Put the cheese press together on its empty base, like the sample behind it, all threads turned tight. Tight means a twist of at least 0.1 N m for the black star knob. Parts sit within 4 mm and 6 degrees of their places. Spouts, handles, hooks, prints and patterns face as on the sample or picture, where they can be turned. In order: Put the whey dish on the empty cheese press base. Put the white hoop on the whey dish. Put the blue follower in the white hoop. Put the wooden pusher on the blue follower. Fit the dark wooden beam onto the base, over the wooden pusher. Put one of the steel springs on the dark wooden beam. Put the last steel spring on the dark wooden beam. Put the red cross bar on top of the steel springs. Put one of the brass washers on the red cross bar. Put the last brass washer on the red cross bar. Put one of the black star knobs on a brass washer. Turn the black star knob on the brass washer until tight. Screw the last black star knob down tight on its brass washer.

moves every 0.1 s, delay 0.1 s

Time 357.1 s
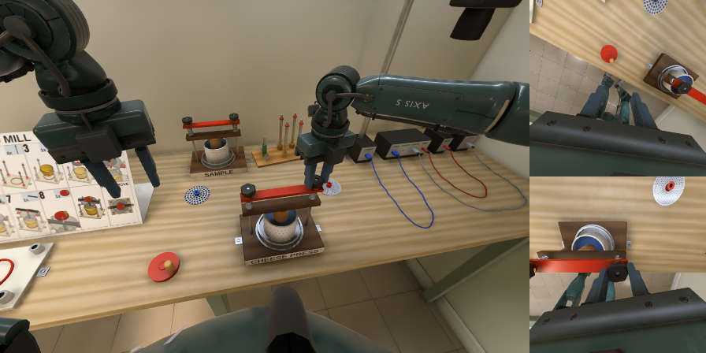C542 R531587339500600499592501540034e593529297 L448561308500600500590500543047e380523279 E505542

R500499500500522500500
R500499500500541500500
R500499500500550500500
R500499500500552500500
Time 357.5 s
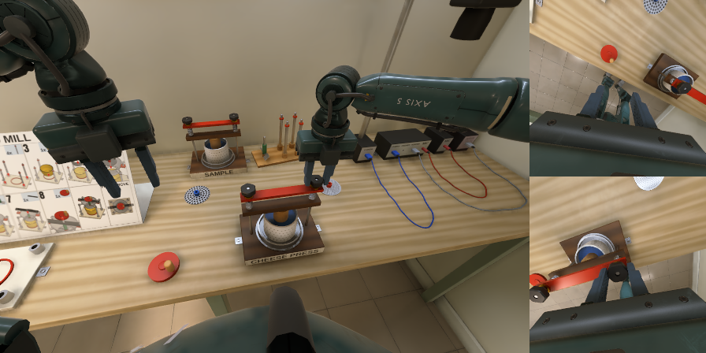C542 R531587339500600500599500489033e593527297 L448561308500600500590500543047e380523279 E505542

R500499500499551500500
R500499499499551500500e498491499
R500499499499552500500
R500499499499552499500
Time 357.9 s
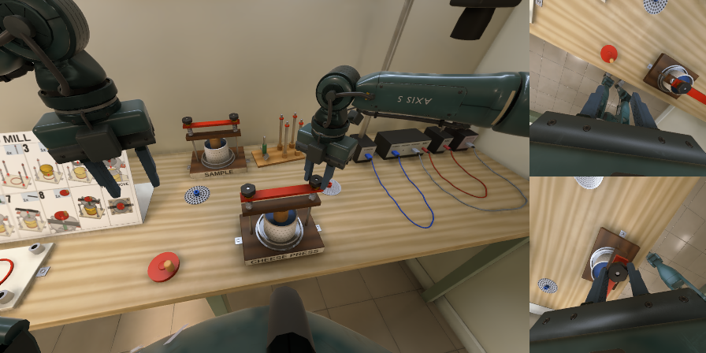C542 R531587339499600499562500422033e593524296 L448561308500600500590500543047e381523279 E505542

R500499499499551499500
R500499499499552500500
R500500499499552500500
R500500499499551499500
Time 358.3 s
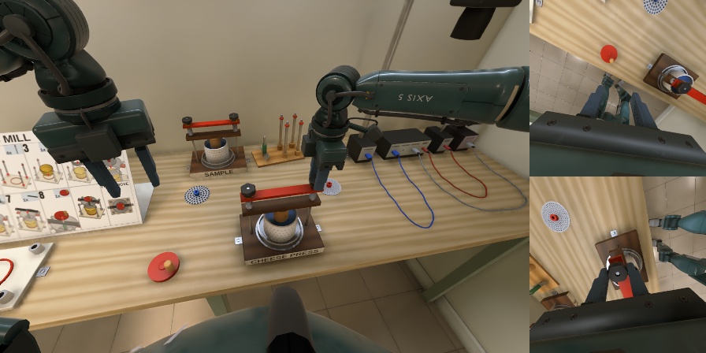C542 R530587339499600500489500401033e592523296 L448561308500600500590500543047e381523279 E505542

R500500499499552499500e497492499
R500500499499552500500
R500500499498551500500
R500500499498552500500
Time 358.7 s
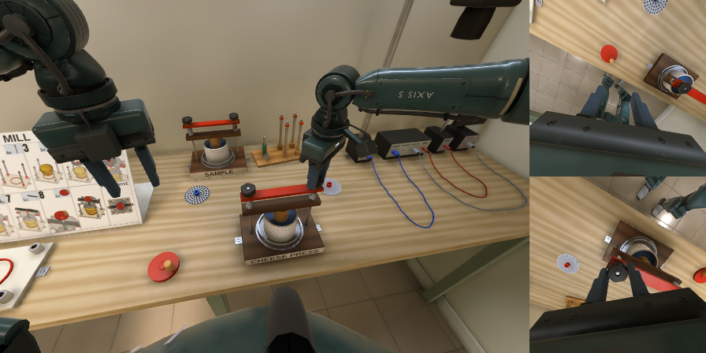C542 R531587339500600500422500437034e591520296 L448560308500600500590500543047e381523279 E505542

R500500499499552500500e497491499
R500500499499552500500
R500500499499551500500
R500500498499551500500
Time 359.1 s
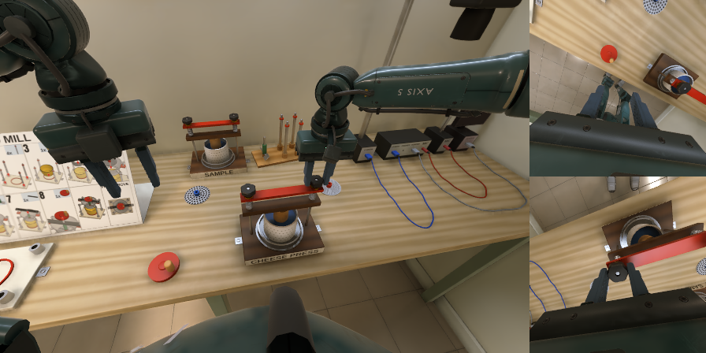C542 R531587339500600500401500511033e590517295 L448561308500600500590500543047e381523279 E505542

R500500498499552500500
R500500498499552500500e496490498
R499500498499552500500
R499500498499551500500
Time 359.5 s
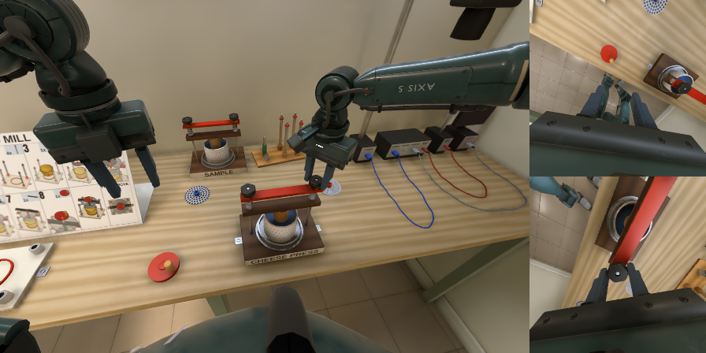C542 R531587339500600500438500579033e588513294 L448561308500600500590500543047e380523279 E505542

R499500498499551500500
R500500498499548500500
R500500499499530500500
hold
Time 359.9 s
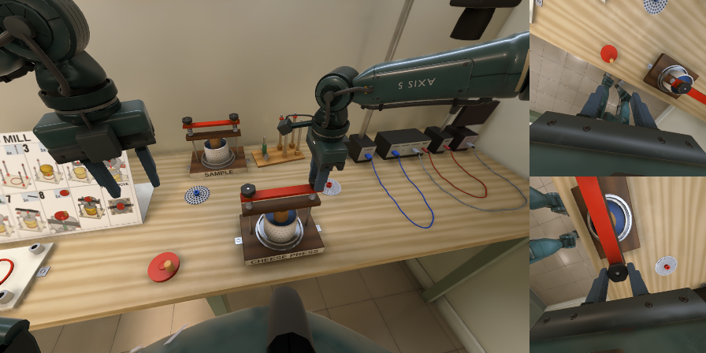C542 R531587339500600500498500600033e587510294 L448561308500600500590500543047e381523279 E505542

R499500499499502501500
hold
hold
R499500499499499500514
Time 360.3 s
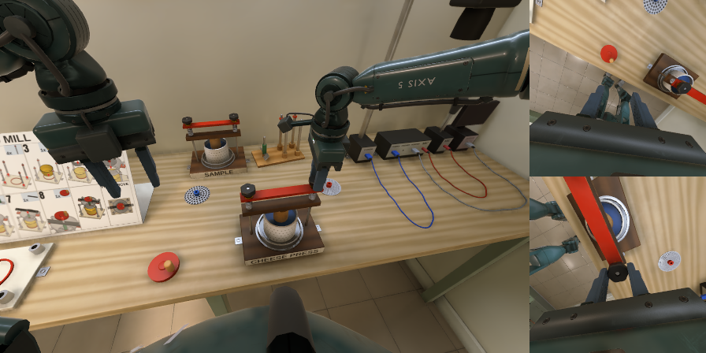C542 R530587339500600500500500600033e587510294 L448561308500600500590500543047e380523279 E505542

hold
hold
R500500500500496500500
R501500500500478499500
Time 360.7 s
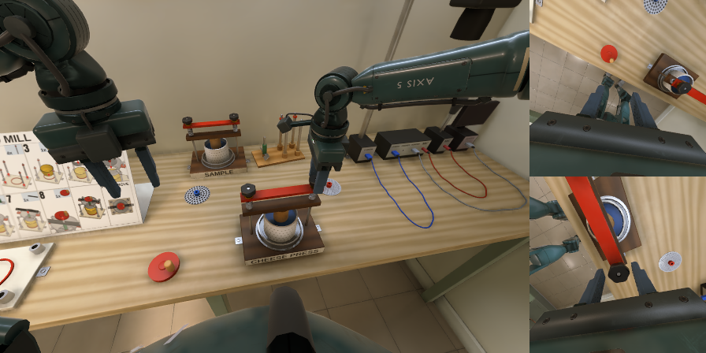C542 R530587339500600499497501600047e587510294 L448561308500600500590500543047e381523279 E505542

R500500500500458500500e502505501
R500500500500450500500
R500500500500449500500
R500500500500448500500
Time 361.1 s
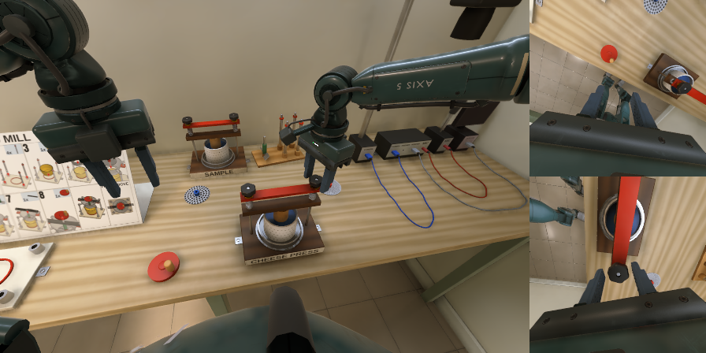C542 R530587339501600499433501575047e588513295 L448561308500600500590500543047e381523279 E505542

R500500501500448500500
R500500500500448500500
R500500500500449500500
R500500500500449500500e502505501
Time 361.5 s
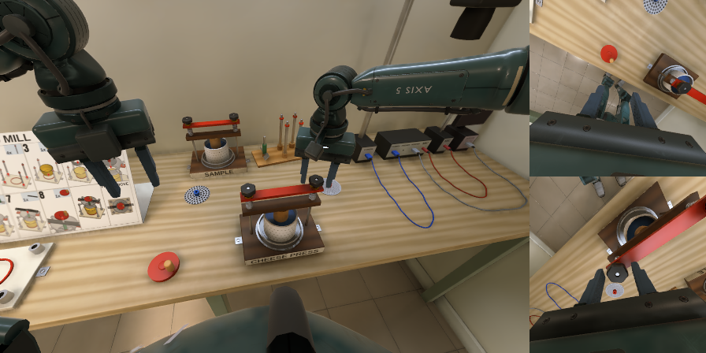C542 R530587339501600499400501506047e590517296 L448561308500600500590500543047e381523279 E505542

R500500501500448500500
R500500500500448500500
R500500500500448500500
R500500500500448501500
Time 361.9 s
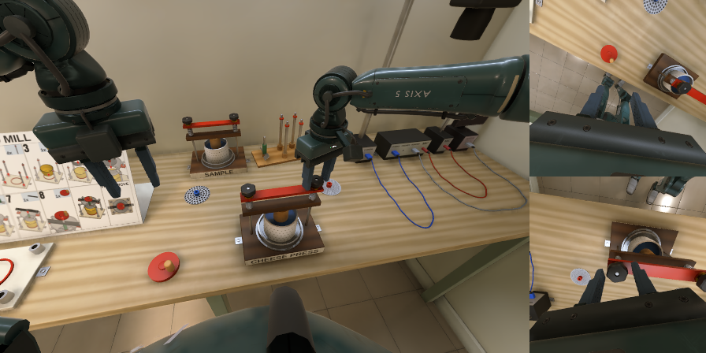C542 R530587339501600500426501433047e591520296 L448561308500600500590500543047e381523279 E505542

R500500500500448501500e504504499
R500500500500448500500
R500500500500449500500
R500500500500449500500
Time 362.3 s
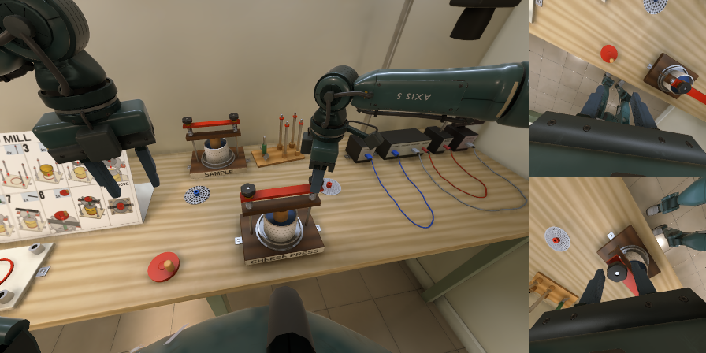C542 R530587339500600500495500400047e592522296 L448561308500600500590500543047e381523279 E505542

R500500500501448500500
R500500500500448500500e501503500
R500500500500448500500
R499500500500448500500
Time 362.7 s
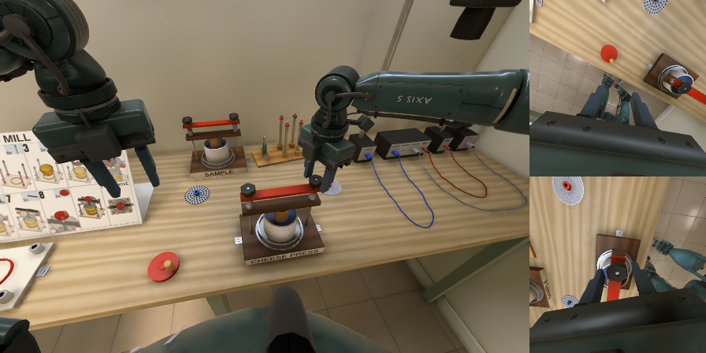C542 R530587339500600500567500426047e592524296 L448560308500600500590500543047e381523279 E505542

R500500500500448500500
R500500500500448500500
R500500500500448500500e501502500
R500500500500449500500
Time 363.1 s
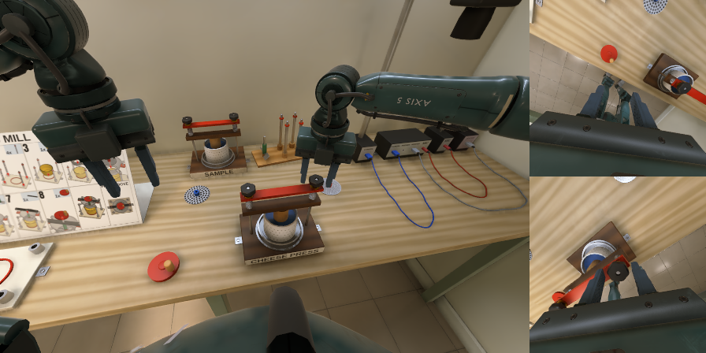C542 R530587339500600500600500496047e593527297 L448560308500600500590500543047e381523279 E505542

R500500500500452500500
R500500500500470500500
hold
hold
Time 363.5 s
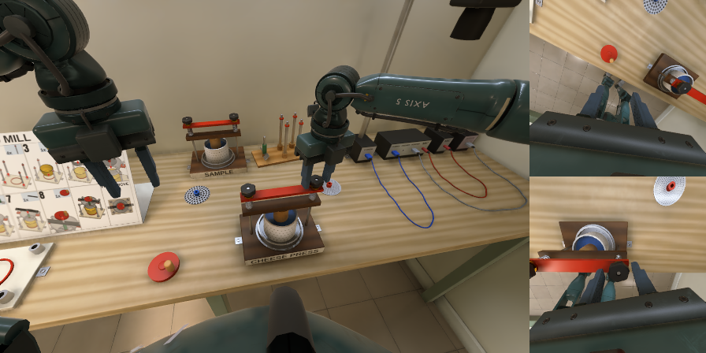C542 R530587339499600499591501541047e593528297 L448561308500600500590500543047e380523279 E505542

R500500500500500500500
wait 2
R500500500500500500482
R501501500
hold
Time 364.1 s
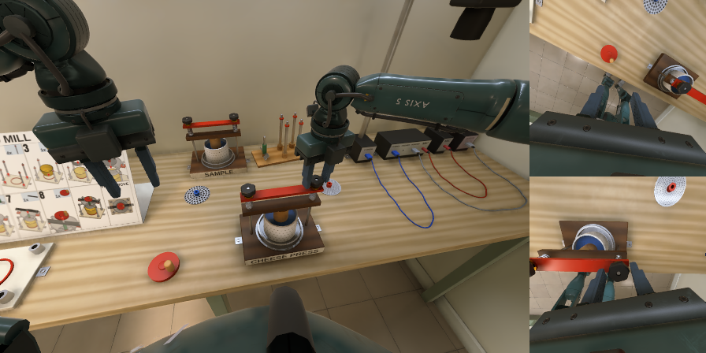C542 R531587339500600499591501541034e593528297 L448561308500600500590500543047e381523279 E505542

hold
hold
R500501500
R500501500500504500500
R500501500500523500500
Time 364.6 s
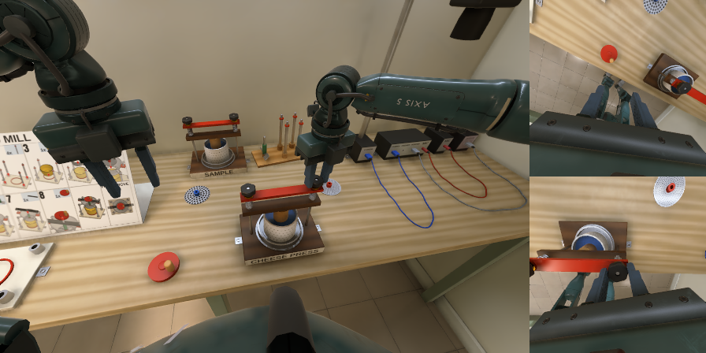C542 R531587339500600500592501539033e593528297 L448561308500600500590500543047e381523279 E505542

R500501500500543500500
R500501500499552500500e499493499
R500501500499553500500
R500501500499553500500
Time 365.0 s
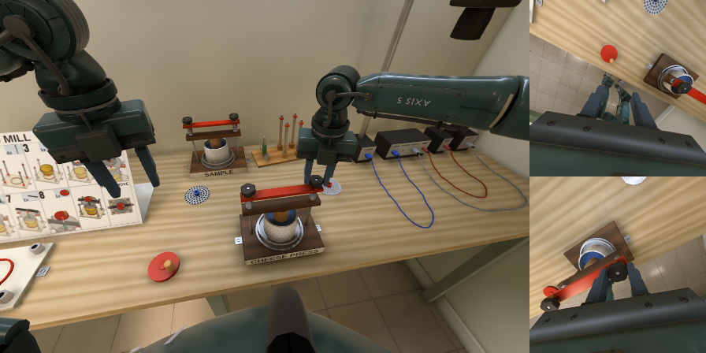C542 R531587339500600500595500469033e593526297 L448561308500600500590500543047e381523279 E505542

R500501500499554500500
R500501500499554500500
R501501500499553500500
R501501500499554500500e499493499
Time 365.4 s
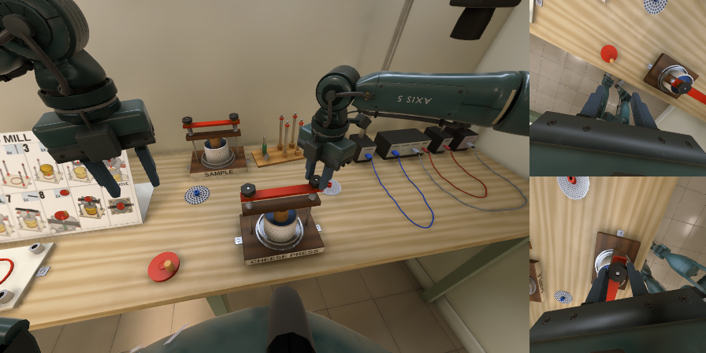C542 R531587339500600500542500409033e593524296 L448561308500600500590500543047e381523279 E505542

R500501500499554500500
R500501500499553500500
R500501500498553500500
R501501500498554500500
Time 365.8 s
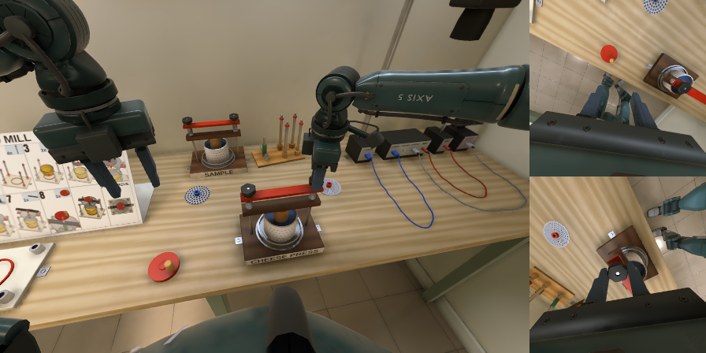C542 R531587339500600500463500407033e592522296 L448561308500600500590500543047e381523279 E505542

R500501499499554500500e497492499
R500501499499554500500
R500501499498554500500
R500501499498553500500
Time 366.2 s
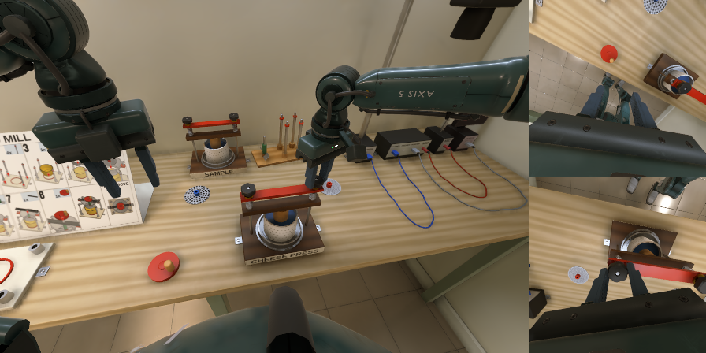C542 R531587339500600500407500463033e591518296 L448561308500600500590500543047e381523279 E505542

R500501499499553501500e497492499
R500501499499553501500
R500501499499554501500
R500502499499554501500
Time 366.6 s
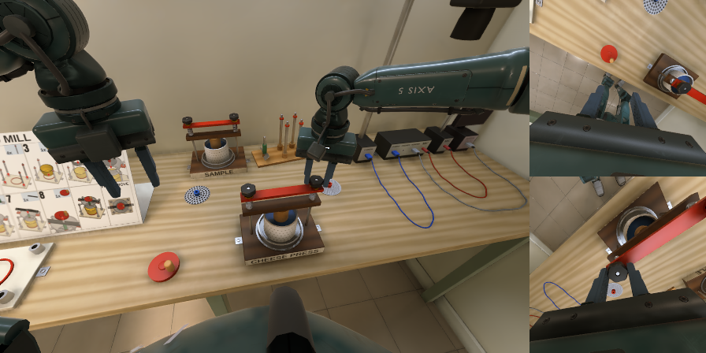C542 R531587339500600500409500542033e590515295 L448561308500600500590500543047e381523279 E505542

R500502499499551500500
R500502499499540500500e495492499
R500502499499528501500
R500502499499522500500
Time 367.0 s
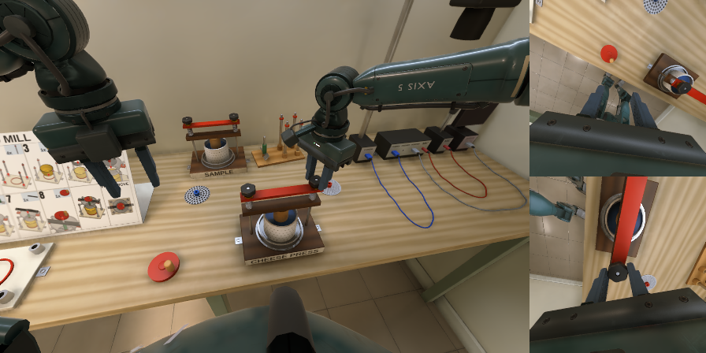C542 R531587339500600500451500587033e588512294 L448561308500600500590500543047e381523279 E505542

R500502499499521500500
R500502499499521500500
R500502499499521500500
R500502499499521500500
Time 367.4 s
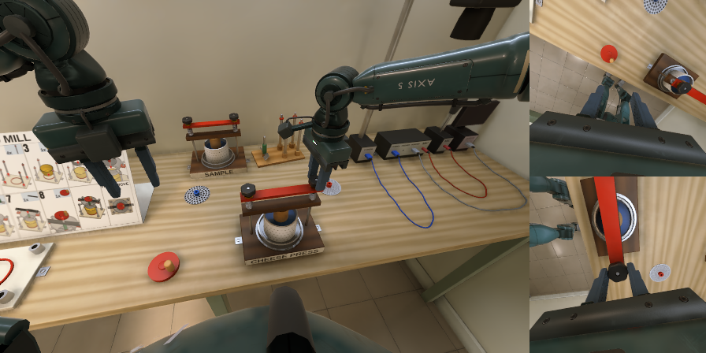C542 R531587339500600500481500598033e587510294 L448561308500600500590500543047e381523279 E505542

R500502499499519500500
R500502499499512500500
R500500500500499500500
hold
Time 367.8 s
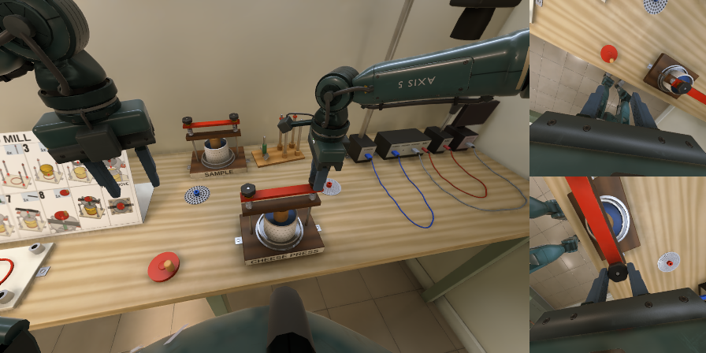C542 R531587339500600500497500600033e587509294 L448561308500600500590500543047e381523279 E505542

hold
hold
hold
R500500500500504500500
R500500500500508500500
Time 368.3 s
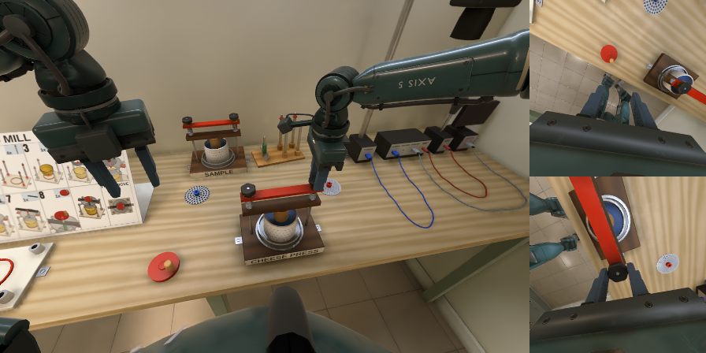C542 R531587339500600500497500600033e587509294 L448561308500600500590500543047e381523279 E505542

R500500500500510500500
R500500500500510500500
R500500500500507500500
hold
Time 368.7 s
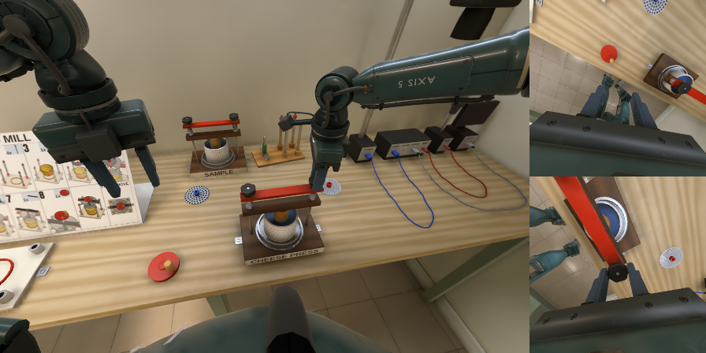C542 R531587339500600501509500600033e586509294 L448561308500600500590500543047e381523279 E505542

hold
R500500500500501500514
hold
hold
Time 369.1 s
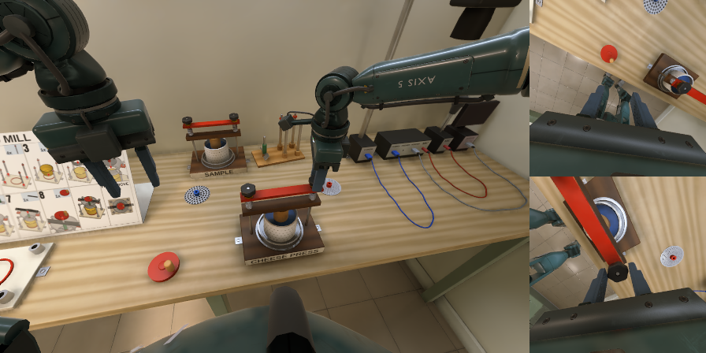C542 R531587339500600500510500600047e586508294 L448561308500600500590500543047e381523279 E505542

hold
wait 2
R500489500
R500479500500499500500
R501474499500497500500
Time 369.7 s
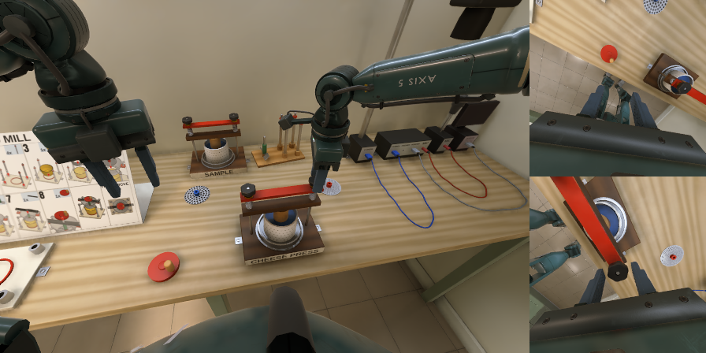C542 R530584339500600500510500599047e587507292 L448561308500600500590500543047e380523279 E505542

R502476498500493500500
R503484497500488500500
R505493495500484500500
R505497494500482500500
